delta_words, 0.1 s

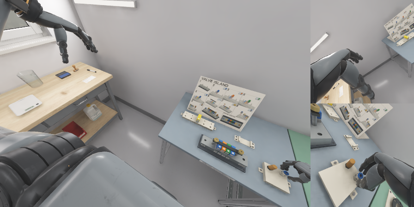R 716 665 104, 1 100 0, 13 -1 99, 25, tips 17 26 123, 25 68 125, 6 67 125, -13 40 67. L -295 167 420, 0 100 0, -51 0 -86, 96, tips 17 13 122, 29 -106 123, 6 -107 125, -18 -107 121. Base. Camera 720, 0 73 68, 100 0 0

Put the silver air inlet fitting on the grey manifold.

R down 4 tipaway 0 close 8t500504500i500495500m500495500r500500500 L right 0 B500500500
